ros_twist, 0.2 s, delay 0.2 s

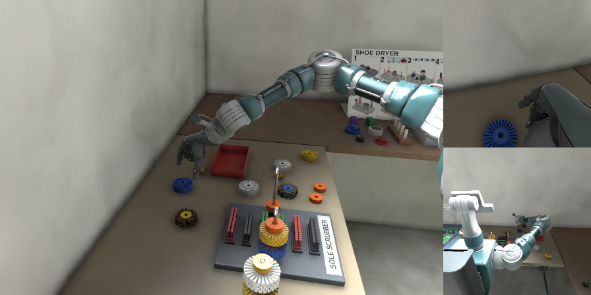R 706 -202 65, 27 25 -93, 69 -73 1, 57, tips 15 -2 124, 15 95 125, 6 44 74, -10 40 66, -22 39 60. Base. Camera 501 574 538, 12 -88 -45, -99 -14 1

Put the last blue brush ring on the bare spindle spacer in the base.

twist: {linear: {x: 0.024, y: 0.023, z: -0.077}, angular: {x: 0.01, y: -0.02, z: 0.00}}
gripper: {position: 0.047}
thumb: {thumb_x: 0.001, thumb_y: 0.010, thumb_z: 0.000}
index: {index_x: 0.000, index_y: -0.013, index_z: 0.000}
middle: {middle_x: 0.000, middle_y: 0.000, middle_z: 0.000}
ring: {ring_x: 0.000, ring_y: 0.000, ring_z: 0.000}
little: {little_x: 0.000, little_y: 0.000, little_z: 0.000}
cmd_vel: {linear: {x: 0.000, y: 0.000}, angular: {z: 0.00}}
